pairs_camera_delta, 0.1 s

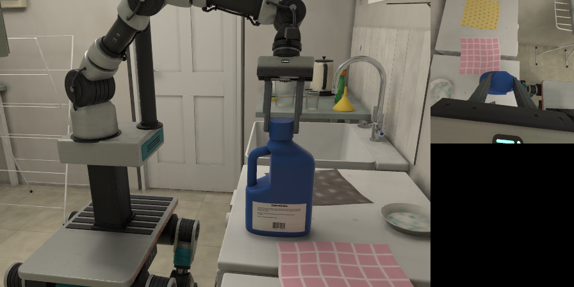R 154 -38 855, -9 99 -11, -97 -6 23, 57. Camera 504, -2 -95 -31

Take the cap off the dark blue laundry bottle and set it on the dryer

position x=+2 y=+8 z=+2 rotation rx=+0.3 ry=-8.3 rz=-2.6 grip=-14
